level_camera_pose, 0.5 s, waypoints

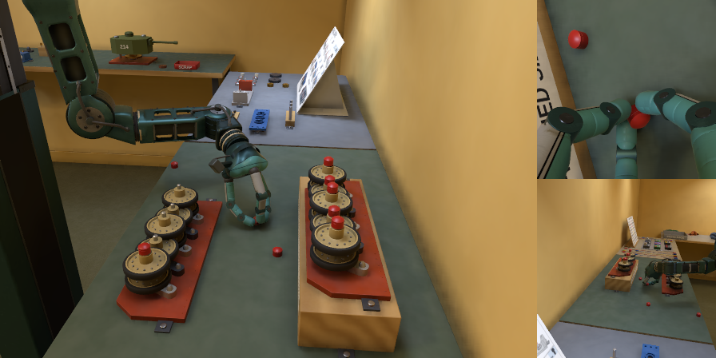R -11 474 746, 30 82 -49, -43 57 70, 10, tips 0 -5 151, 16 9 152, -15 8 152. Base. Camera 500, 1 46 89, 100 -2 0
R497618436530582451457557570010t500500500i500500500m500500500 B500500500

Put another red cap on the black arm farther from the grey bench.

R498619436514597478450526582000t500502499i493496497m508496496
